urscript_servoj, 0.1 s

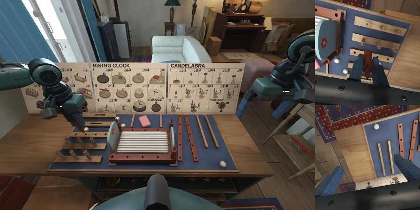R joints 130 67 -123 112 -75 89 -139, 401 -331 265, 0 -1 -100, 2 100 -1, 110. L joints 114 62 -119 111 98 -79 44, 425 301 193, 1 0 -100, 1 100 0, 19. Torso joints 481. Base. Head 0 41. Camera 113 0 557, 75 0 -66, 0 -100 0
servoj([2.2678, 1.1768, -2.1487, 1.9574, -1.3121, 1.5566, -2.4191]) # right
rq_move(0) # right
servoj([1.9975, 1.0836, -2.0790, 1.9303, 1.7047, -1.3845, 0.7764]) # left
rq_move(211) # left
set_torso([0.481])
set_base([0.000, 0.000, 0.0000])
set_head([-0.0008, 0.7212])

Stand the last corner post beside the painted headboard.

servoj([2.2665, 1.1779, -2.1495, 1.9581, -1.3137, 1.5546, -2.4195]) # right
servoj([2.0380, 1.0272, -2.0670, 2.0537, 1.7405, -1.3838, 0.9429]) # left
rq_move(255) # left
set_head([-0.0034, 0.7190])
